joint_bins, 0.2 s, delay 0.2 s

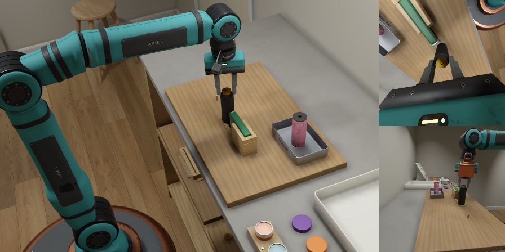R joints 14 -10 105 0 85 -68, 535 -124 149, 0 -1 -100, -80 60 0, 35. Camera -154 -1069 1033, 38 65 -65, 81 -57 -10

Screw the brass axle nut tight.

128 128 127 128 130 43 80
